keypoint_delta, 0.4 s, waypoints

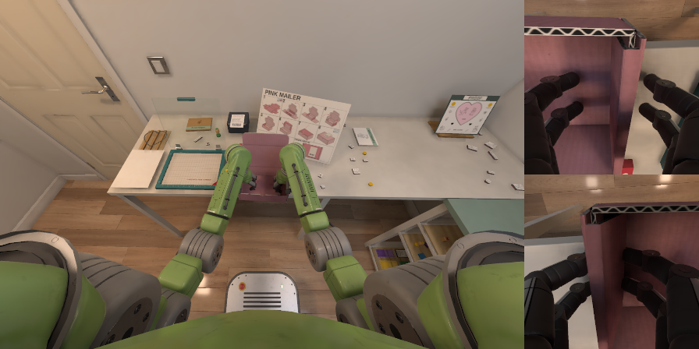R 104 713 413, -1 100 5, -100 -1 5, 20, tips 18 -18 145, 18 18 144, -18 17 145, -18 -19 145. L -92 713 433, -4 99 16, -100 -5 6, 66, tips 18 41 147, 18 -41 146, -18 -41 147, -18 40 147. Base. Head 0 56. Camera 735, 0 82 57, 100 0 0

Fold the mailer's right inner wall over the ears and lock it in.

R523500500440500503481493500t500513495i500483493m500479491r500524490 L503510498481496501510502500t500500500i500486501m500500500r500500500 B500500500
